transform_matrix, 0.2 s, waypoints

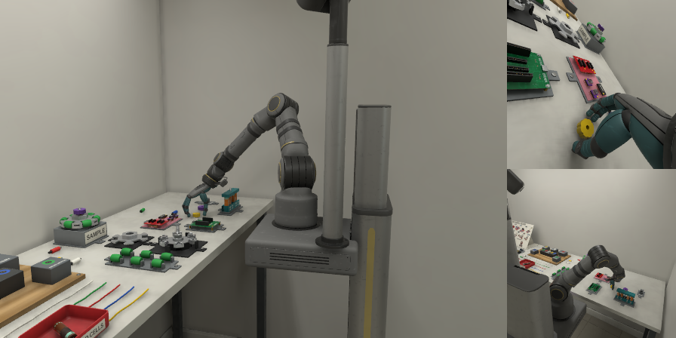R 457 -177 15, 0 0 -100, 91 42 0, 45, tips 13 11 104, 20 68 105, 6 67 105. Base. Camera -117 1267 436, 24 -96 -16, -97 -24 0
matrix: -0.420 0.907 0.002 0.457 0.907 0.420 0.002 -0.177 0.001 0.003 -1.000 0.015; gripper: 0.045; thumb: 0.013 0.011 0.104; index: 0.020 0.068 0.105; middle: 0.006 0.067 0.105
base: 0.000 0.000 0.000

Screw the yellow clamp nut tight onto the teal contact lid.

matrix: -0.420 0.908 0.002 0.457 0.908 0.420 0.003 -0.177 0.001 0.003 -1.000 0.015; gripper: 0.037; thumb: 0.013 0.017 0.104; index: 0.020 0.063 0.105; middle: 0.006 0.062 0.105
